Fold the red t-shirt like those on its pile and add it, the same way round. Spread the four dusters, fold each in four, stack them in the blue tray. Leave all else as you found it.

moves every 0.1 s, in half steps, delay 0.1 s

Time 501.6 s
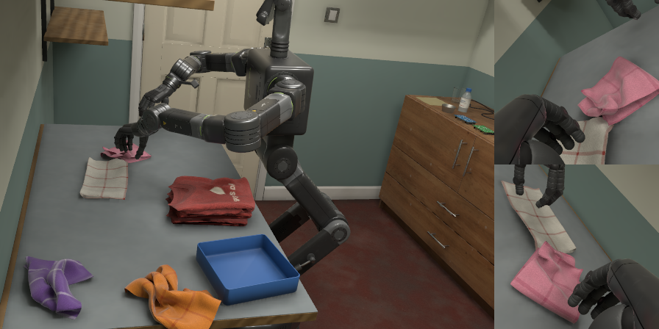C524 R434673712489599487435483426034t515522624i521571626m504571626r487572622l472574609e467635814 L429677645486598514570520432035t515478624i521429626m504428626r488428622l472426610e514623576

hold
hold
R494500490t500499500i500501500m500502500r500502500l500502500 L499500497500504500500t500502500i500498500m500498500r500498500l500498500
R485502477501498498500t500493500i500507500m500508500r500507500l500507500 L498500492500508500500
R479504469t500491500i500509500m500509500r500509500l500508500 L495502488500510500500
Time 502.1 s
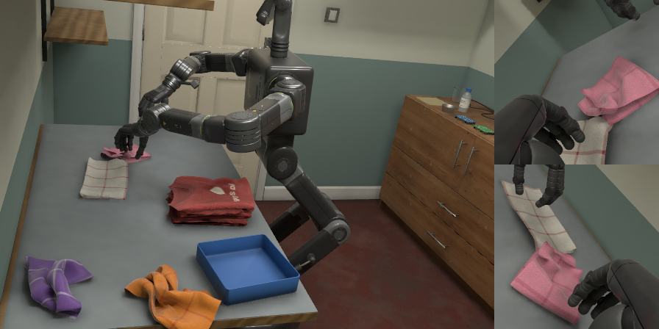C524 R433673711489599487435483426035t515522624i521572626m504572626r487573622l472575609e465636812 L429678645486598515569520430036t515479624i521428626m504427626r488427622l472425610e514624576

R474506466504498498500l500507500 L494502487500510500500
R473508463504498498500r500503500 L492504486498512499500
R471508459504498498500 L490504485498512499500
R470510457504498498500 L488504486497514501500
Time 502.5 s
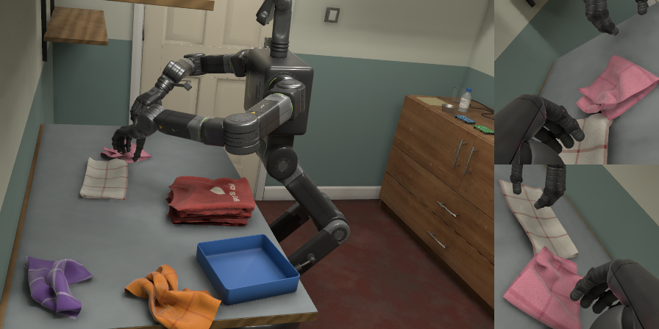C524 R429675705491599489436486424052t515514624i521580626m504580626r487581622l472583610e461637806 L427678642487598515564520426039t515480624i521427626m504426626r488426622l472424610e513625577

R466510455504498498500 L486504485497514501500
R466510455502496497500e471500450 L484504484498514499500
R465510454 L483506481498514499500
R465512454503498499500 L482508483498516499500
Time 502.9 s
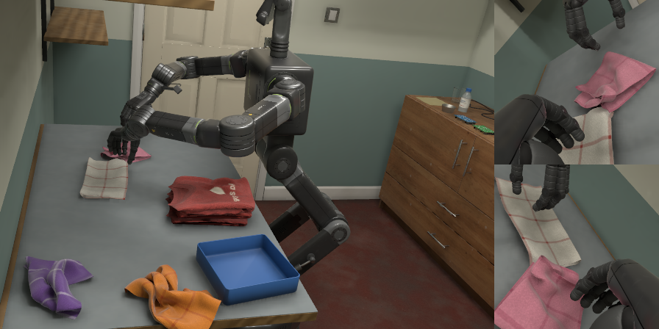C524 R422677696494599492437489423052t515513624i521580626m504580626r487581622l472583609e454639796 L424680639489598515557518420039t515480624i521427626m504426626r488426622l472424610e511627579

R465512454504498498500 L481508484498518499500
R466514455504498498500 L479506485498520499500
R468514456504498498500 L478508482498520499500
R470516457504498498500 L477510484498520499500
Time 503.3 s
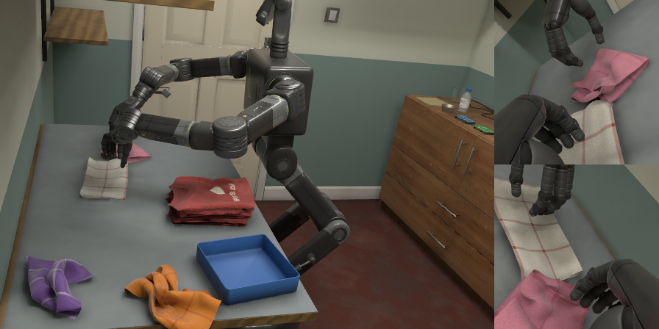C524 R413681685496600494439493421052t515513624i521580626m504580626r487581622l472583609e449640782 L420682635492599515545517412039t515480624i521427626m504426626r488426622l472424610e504631583

R471514459504498498500 L477510484497520501500e459500529
R473514463503498499500 L476508486497518501500e461500530
R475512467503498499500 L478506487496516500500
R480512472503498499500 L481510489497514498500
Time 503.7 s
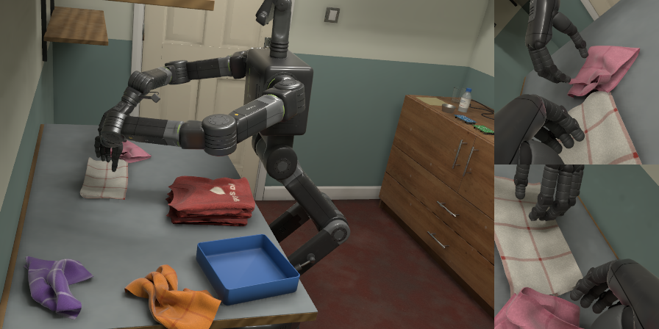C524 R407684677498600497440497420052t515513624i521580626m504580626r487581622l472583609e446640771 L414684631494599515533516407039t515480624i521427626m504426626r488426622l472424610e496632589

R482508475 L485506491498512499500
R489504487 L491502495
R498500496500500500500
hold
